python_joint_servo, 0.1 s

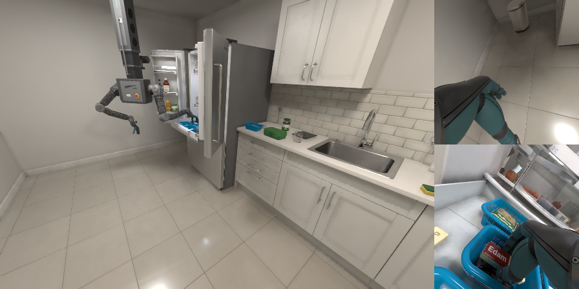R joints -18 13 35 109 7 -60 20, 367 -587 852, 6 -8 -100, 71 -70 10, 28, tips 15 21 125, 21 63 126, 4 64 126, -13 64 122. L joints -40 39 -28 117 -7 -53 51, 145 221 689, -35 0 -94, -94 0 35, 96, tips 15 12 123, 21 -106 124, 4 -106 125, -13 -107 122. Torso joints 514. Base. Camera -1750 -1280 1472, 90 16 -40, 18 -98 3
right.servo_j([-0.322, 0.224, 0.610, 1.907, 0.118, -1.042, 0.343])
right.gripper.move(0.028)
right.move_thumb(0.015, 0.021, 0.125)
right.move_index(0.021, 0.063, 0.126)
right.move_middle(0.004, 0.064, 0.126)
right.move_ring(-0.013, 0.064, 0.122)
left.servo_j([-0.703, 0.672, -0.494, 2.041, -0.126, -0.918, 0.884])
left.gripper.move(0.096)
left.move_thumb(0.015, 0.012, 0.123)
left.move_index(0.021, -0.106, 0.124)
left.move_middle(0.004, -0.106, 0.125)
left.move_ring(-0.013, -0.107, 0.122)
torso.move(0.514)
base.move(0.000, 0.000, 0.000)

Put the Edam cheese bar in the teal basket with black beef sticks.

right.gripper.move(0.013)
right.move_thumb(0.014, 0.030, 0.123)
right.move_index(0.021, 0.058, 0.125)
right.move_middle(0.004, 0.061, 0.125)
right.move_ring(-0.013, 0.063, 0.122)
